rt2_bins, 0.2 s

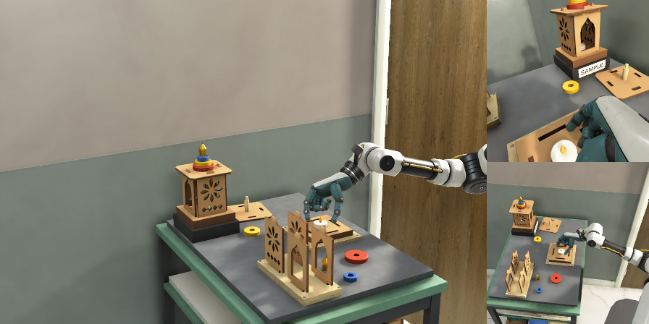R 539 -347 70, 28 60 -75, 91 -43 0, 36, tips 15 11 124, 15 82 125, 6 43 74, -10 40 65, -21 40 59. Base. Camera 919 1224 748, -10 -95 -31, -99 12 -2

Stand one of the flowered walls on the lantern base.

0 128 127 144 128 128 128 163 128 132 128 128 126 128 128 128 128 128 128 129 128 128 129 128 128 128
